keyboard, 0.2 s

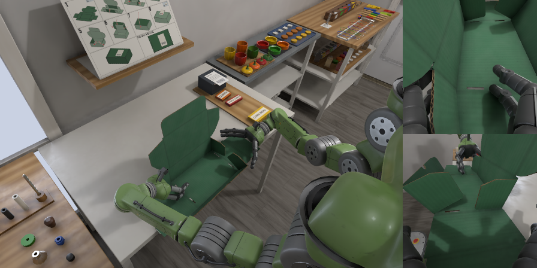R 167 864 729, -79 26 -55, -59 -8 81, 126, tips 19 -101 127, 18 100 130, -18 102 129, -18 -101 129. L -73 869 570, 52 57 63, 73 8 -68, 70, tips 19 43 147, 18 -43 147, -18 -43 146, -18 42 146. Base. Camera 1703, 2 72 69, 100 -3 0

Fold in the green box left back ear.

R> a15 f2 s23 q1 L> x15
